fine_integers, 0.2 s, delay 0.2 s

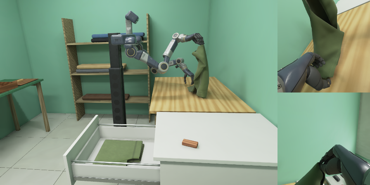R 662 -206 652, 60 -47 -64, 51 -39 77, 0, tips 14 38 125, 21 52 126, 3 51 126, -12 47 122, -28 49 109. L 602 26 263, 0 0 -100, -81 58 0, 52, tips 15 -14 124, 21 -80 125, 4 -80 125, -12 -81 122, -28 -83 109. Base. Camera 350 -1801 747, -13 94 -30, 99 12 -4
66194,-20648,65241,20797,10201,4743,0,1449,3803,12511,2052,5153,12580,296,5074,12603,-1242,4718,12197,-2807,4922,10932,60175,2643,26321,-14327,27947,-47,5166,1485,-1355,12431,2115,-8031,12514,417,-8010,12529,-1226,-8138,12200,-2767,-8284,10894,0,0,0

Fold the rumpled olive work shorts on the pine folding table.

66179,-20615,65284,20790,10197,4743,0,1945,7233,10848,1931,3266,11688,475,3996,12014,-1242,4712,12198,-2798,4919,10933,60126,2295,25297,-14320,27947,-54,5182,1497,-1326,12432,2109,-7973,12520,418,-7987,12541,-1228,-8120,12198,-2704,-8283,10890,-2,-3,1
